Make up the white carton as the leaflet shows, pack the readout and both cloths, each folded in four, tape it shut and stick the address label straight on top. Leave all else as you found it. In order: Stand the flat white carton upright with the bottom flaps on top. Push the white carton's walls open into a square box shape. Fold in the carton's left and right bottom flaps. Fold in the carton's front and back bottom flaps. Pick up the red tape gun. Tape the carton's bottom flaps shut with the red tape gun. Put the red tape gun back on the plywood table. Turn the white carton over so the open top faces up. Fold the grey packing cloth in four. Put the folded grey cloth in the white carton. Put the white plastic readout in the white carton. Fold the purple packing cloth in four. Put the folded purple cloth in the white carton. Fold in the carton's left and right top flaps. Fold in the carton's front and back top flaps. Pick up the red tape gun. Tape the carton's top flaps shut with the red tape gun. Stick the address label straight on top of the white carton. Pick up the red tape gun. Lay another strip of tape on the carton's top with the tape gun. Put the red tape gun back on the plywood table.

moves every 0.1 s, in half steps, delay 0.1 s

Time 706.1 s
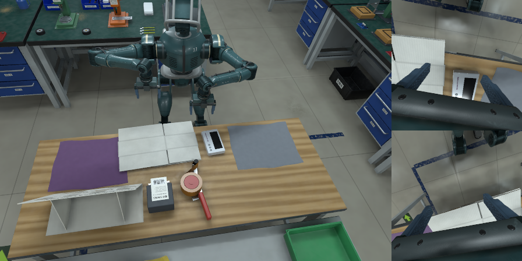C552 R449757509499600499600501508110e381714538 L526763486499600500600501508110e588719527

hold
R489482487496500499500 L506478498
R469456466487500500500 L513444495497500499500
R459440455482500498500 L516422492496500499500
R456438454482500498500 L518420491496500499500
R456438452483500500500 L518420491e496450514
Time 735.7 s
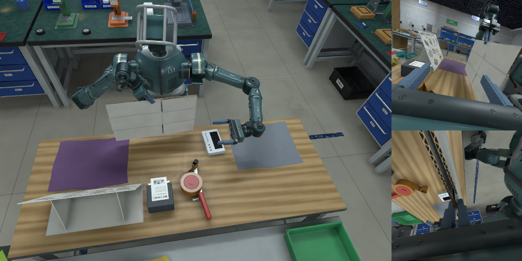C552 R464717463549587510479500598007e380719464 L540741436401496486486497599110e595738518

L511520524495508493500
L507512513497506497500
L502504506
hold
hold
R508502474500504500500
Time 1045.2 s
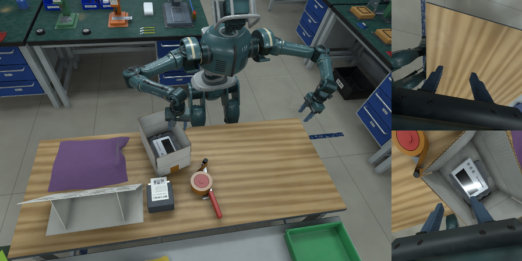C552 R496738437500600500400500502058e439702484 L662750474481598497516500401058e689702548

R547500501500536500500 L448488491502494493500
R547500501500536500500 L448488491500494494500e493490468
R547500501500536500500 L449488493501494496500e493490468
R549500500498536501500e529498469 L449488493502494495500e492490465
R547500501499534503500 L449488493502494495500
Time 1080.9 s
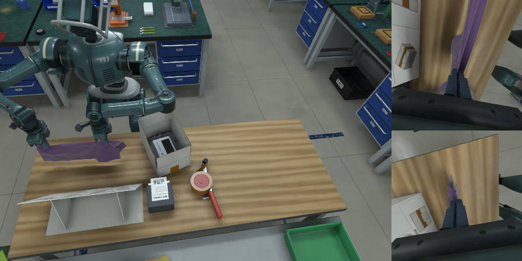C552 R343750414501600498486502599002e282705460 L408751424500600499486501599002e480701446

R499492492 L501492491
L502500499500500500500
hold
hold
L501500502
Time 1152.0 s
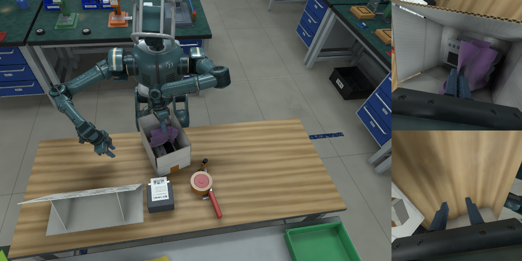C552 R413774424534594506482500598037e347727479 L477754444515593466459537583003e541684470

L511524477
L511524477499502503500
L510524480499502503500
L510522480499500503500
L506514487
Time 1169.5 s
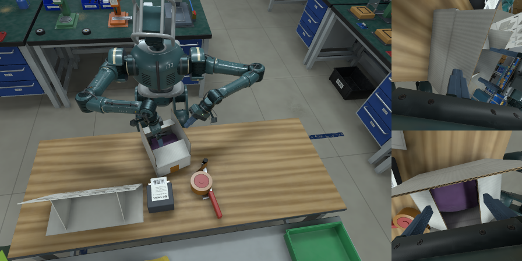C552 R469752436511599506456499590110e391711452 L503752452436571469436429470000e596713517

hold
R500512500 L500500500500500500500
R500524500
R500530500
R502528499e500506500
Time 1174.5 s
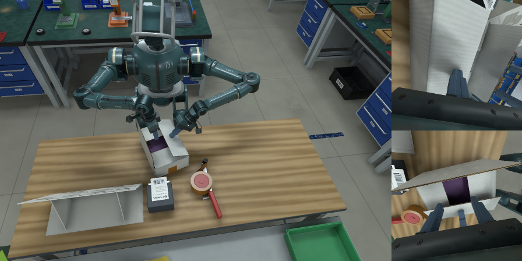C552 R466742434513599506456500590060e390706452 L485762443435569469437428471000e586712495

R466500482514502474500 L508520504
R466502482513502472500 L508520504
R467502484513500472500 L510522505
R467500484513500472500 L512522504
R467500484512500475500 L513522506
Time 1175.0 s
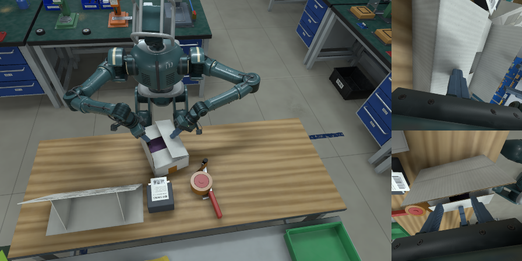C552 R457741429537591518457500590060e376714456 L486765443435569469437428471000e586713495

R467502484512502475500 L510520505
R480520490512502479500
R492540496509500484500
R499548498506500487500
R497544499504500488500
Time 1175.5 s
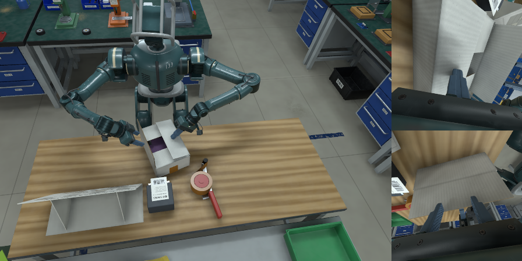C552 R451747426555580526457500590060e367723461 L486766444435569470437428471000e587714496

R497526499504500492500
R500508500
hold
hold
R509500501e503494497
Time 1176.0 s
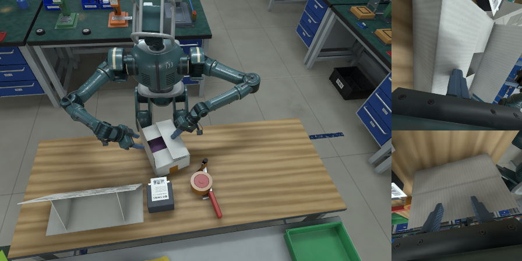C552 R450752426558576527457500591060e366728462 L486766444435569469437428471000e587713496

R516498503e505494496
R520498503e507496495
R520498503
R518500504
R517502505
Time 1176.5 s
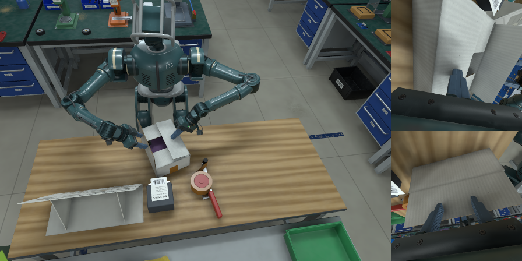C552 R454751427558577527458500591060e367727461 L486766444435569470437428471000e587714496

R518504509
R518504509
R518504509
R518506509
R519508510
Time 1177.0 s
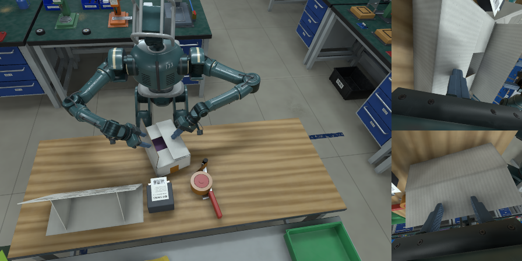C552 R458752429558577527458500591060e369727460 L487766444435570470437429471000e587714496

R520510510
R520510510
R519512510
R519512510
R519514510
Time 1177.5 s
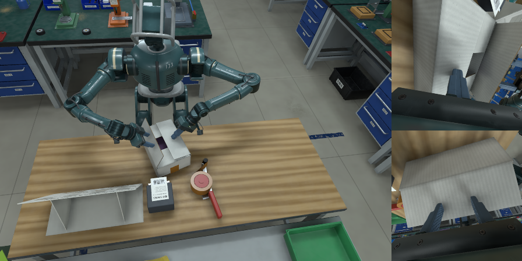C552 R462754431559577527458500591060e371728459 L487766444435570470436429471000e587714496

R516516509
R513516508
R513518508
R513518508
R516516509
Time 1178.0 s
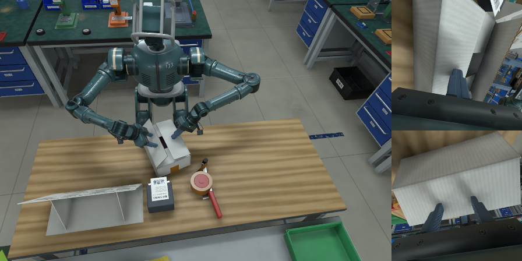C552 R466756432559576527458501591060e372730459 L487766444435570470436429471000e587714496

R519514510
R521512512
R521510512
R514514510
R508518506
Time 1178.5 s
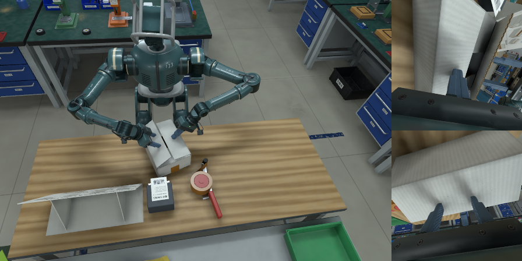C552 R469758434558577526458500591060e374731458 L487766444436570470436429470000e587714496

R504522505e502502499
R501524504e500502500
R499528503e501510502
R499530503
R498530501
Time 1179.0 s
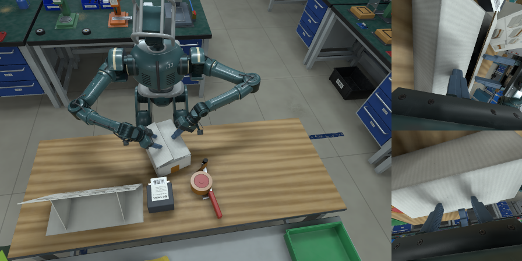C552 R470762434559576527458501591060e374732458 L487766444436570470436429471000e587714496

R498528501
hold
R496512499
hold
hold
R494500500 L497502499
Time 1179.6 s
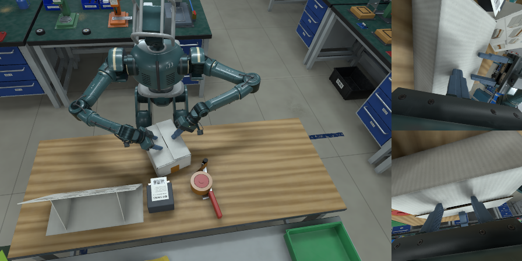C552 R471765434559576527457501590060e374734459 L487766444435570470436429471000e587714496

R493492498 L497496499
R492488496 L497492499
R492488496 L500494500
R492490496 L503494501
R492492496 L503494501
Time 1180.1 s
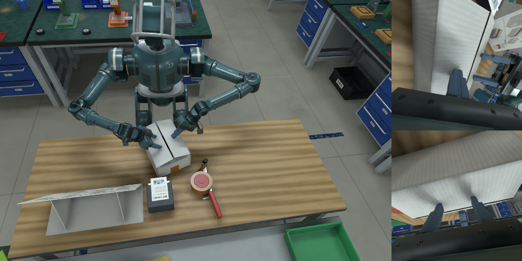C552 R470762434559576527457500590060e374732458 L487764444436571470436429470000e587713496

R485496493 L505496502
R478500491 L510498503
R475502490 L510498505
R477502489 L512498504
R487494492 L512500504
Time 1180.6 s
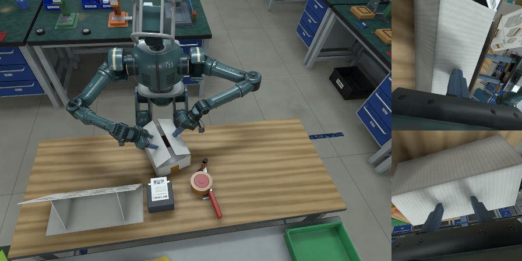C552 R465761432559576527457500590060e372732459 L489763445436570470436429470000e588712498

R495486498 L512502504
R500478500 L513502506
R499476498500500500518 L515500505500500500540
R492472494 L523488505500500500540
R480470490 L531476504500498500540
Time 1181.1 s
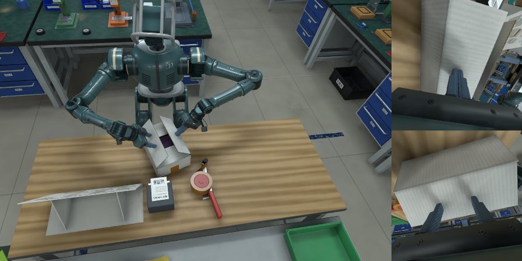C552 R464756431558576528457500590066e372730459 L493762446436571470436429470004e590713502

R475466488 L535472504500500500540
R476468487498498501500e494478500 L534474501499500498540
R487478488494488502500e508478493 L535486479499500492533e504488511
R497488486491478503500 L537498460499500485500e497486491
R503492484489472504500 L538502451498498484500e491486482
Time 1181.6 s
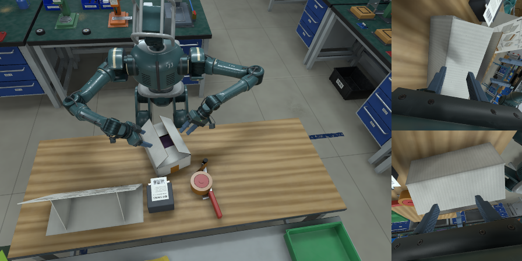C552 R459748428556578528452502588078e371725459 L502756444439573470433432470049e593712510

R503494484487472505500 L540502450497498484500
R502492487485472505500 L538502453497498484500
R501492485485472505500 L538502453497498484500
R503492484487472505500 L537502453497498484500
R503492484487472505500 L538502451498498482500
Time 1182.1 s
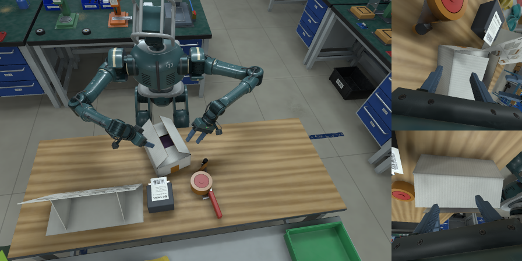C552 R459746424544584531430510571078e379721455 L513757431451581467424442471059e591709505

R501492485487474505500 L538500451498498482500
R501492485487474505500 L538500453497498484500
R503492484487472505500 L538500453497498484500
R503492484487472507500 L538502453497500484500
R500492483487472505500 L538502451497500484500
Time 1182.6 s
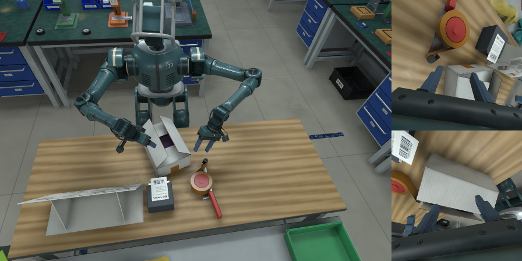C552 R460743420531590530413514548078e388717452 L524757417465587464416454471059e587707498

R503492484487472505500 L536502451498498484500
R505496485487474505500 L526508453498498482500e477486470
R507502485487474505500 L517518452496498482500e474488467
R508504487489472504500 L512520449497498484500
R508504487487472505500 L510522450497498484500
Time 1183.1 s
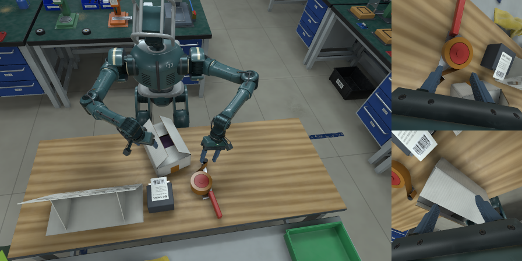C552 R461743416519595525403514522078e396713451 L531760404479590462410467471059e581705490

R508506487487472505500 L511522452497498484500
R508504487487472505500 L511520454497498484500
R508504487487474505500e517486500 L511520452498498482500
R508504487487474505500e515484501 L511522452498498484500
R509502484487472505500 L510520450497500484500
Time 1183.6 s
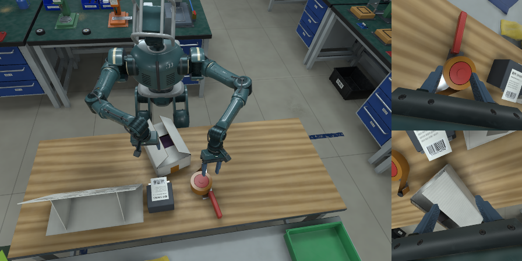C552 R464744412509598516401510494078e403710450 L534765390494592460407481470059e572705480

R509504484487472505500 L512520449497500484500
R509504484487472505500 L511520452496498482500
R510504486487472505500 L511520452496498482500
R510502486487472505500 L510518450497498484500
R508502487489474504500 L511518454497498484500
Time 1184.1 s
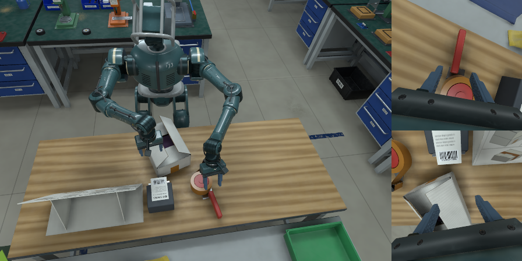C552 R466745408501600505406503466078e407708450 L538771377509590458405495469059e560709470

R506502492492484503500 L505512473
hold
L502498499
hold
L499504498
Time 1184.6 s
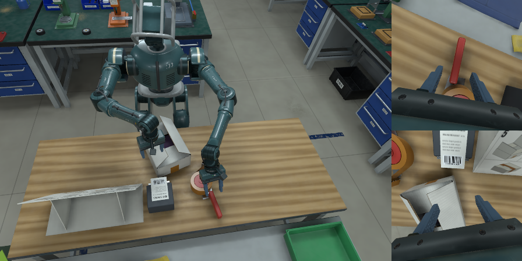C552 R467745406500600500410500457078e409707451 L539773372514589457405500469059e552712466

L500524494
L502546489
L505556483
L503554484
L502540489
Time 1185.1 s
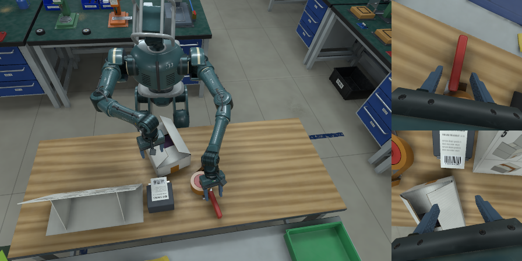C552 R467745406500600500410500457078e409707451 L539783369514589457405500469059e549718464

L502528493
L500522494
L502522495
L502522495
L502522493
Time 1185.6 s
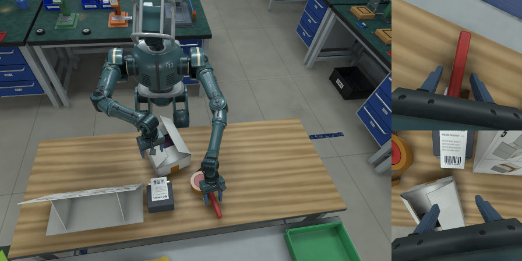C552 R467745406500600500410500457078e409707451 L540791367514589457405500469059e544724463

L501512496
hold
R500500500
hold
L500500500500500500460
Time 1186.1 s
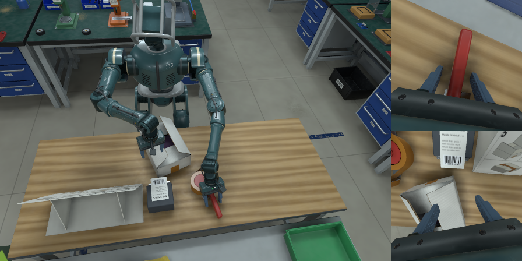C552 R467745406500600500410500457078e409707451 L540793366514589457405500469059e541726462

L500500500500500500460
L500500500500500500460
L500500500500500500460
L500500500500500500462
hold
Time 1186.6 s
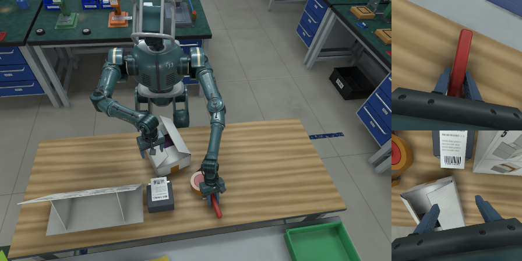C552 R467745406500600500410500457078e409707451 L540793366514589457405500469024e541726462

hold
hold
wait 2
L501484504
L503468508
L503458509
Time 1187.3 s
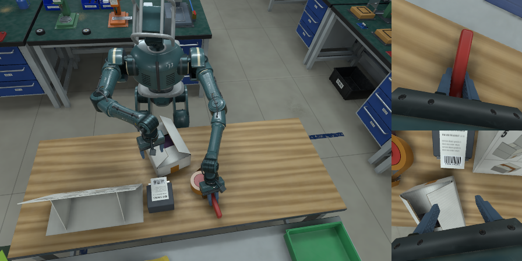C552 R467745406500600500410500457078e409707451 L540791366514589456405500469022e542726463

L503456509
L503456509
L504456511
L511452519
L518446528
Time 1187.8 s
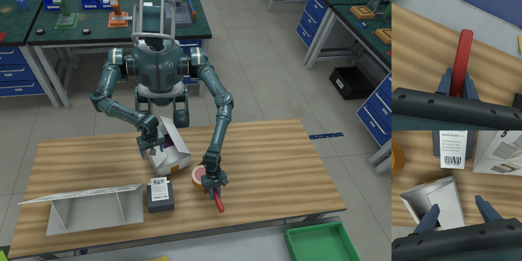C552 R467745406500600500410500457078e409707451 L541780369514589456405500469022e550718465

L524442532e544456523
L523442530503500501500e536454523
L523440530e536464525
L522442533e535468526
L522442533
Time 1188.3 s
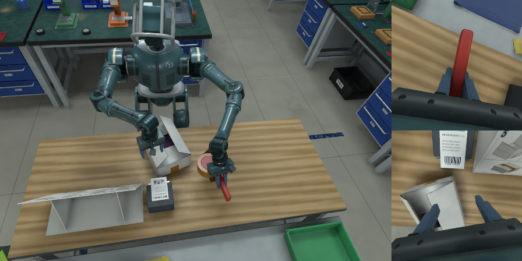C552 R467745406500600500410500457078e409707451 L548764377514589456405500469022e561707471

L521446529
L512466517
hold
hold
L498498501503500501500
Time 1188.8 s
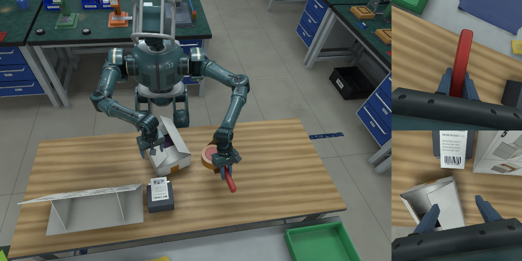C552 R467745406500600500410500457078e409707451 L551755382514589456405500469022e567701477

hold
hold
L495496498499502503500
L489490493494508502500
L481484488488512502500
L471476485480516503500
